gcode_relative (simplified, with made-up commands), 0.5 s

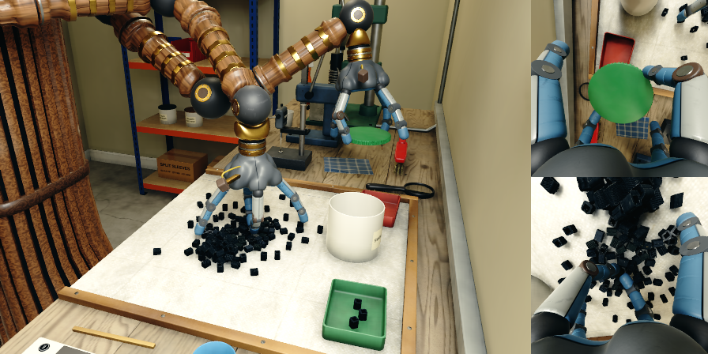R 644 -83 24, 0 0 -100, -53 85 -1, 7, tips 0 -13 178, 124 0 173, 0 14 177, -124 0 172. L 857 177 191, 19 -15 -97, -59 -81 0, 113, tips 0 66 179, 115 0 177, 1 -66 178, -115 0 177. Camera 942 -887 526, -29 87 -41, 95 32 1

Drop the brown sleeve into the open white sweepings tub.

T1 G91 G1 X0.6 Y0.3 Z32.5 A0.0 B0.0 C0.0 S0.0
T1 M100 (index) -4.4 0.0 2.1
T1 M100 (ring) 5.1 0.0 2.5
T2 G91 G1 X0.0 Y0.0 Z0.0 A0.0 B0.0 C0.0 S97.5
T2 M100 (middle) -0.9 0.0 1.0
